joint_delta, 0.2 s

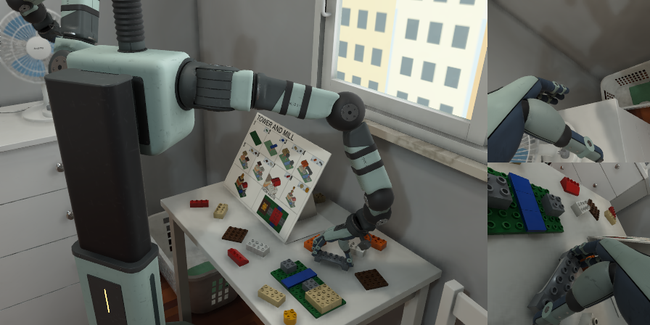R joints 76 65 -3 69 -45 -43 -131, 206 -481 20, 0 1 -100, 8 100 1, 81, tips 13 -13 102, 18 92 103, 4 92 104, -11 89 102. L joints 157 -2 -95 132 -73 -26 -46, 276 427 466, 0 0 -100, -100 0 0, 81, tips 13 10 103, 18 -89 104, 3 -90 105, -11 -90 102. Torso joints 800. Base. Camera -792 -671 792, 82 38 -43, 41 -91 -1

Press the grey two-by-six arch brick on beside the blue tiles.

R498500502500500500500496t500526505i499485504m500492501r500497501 L500500500500500500501500 B500500500
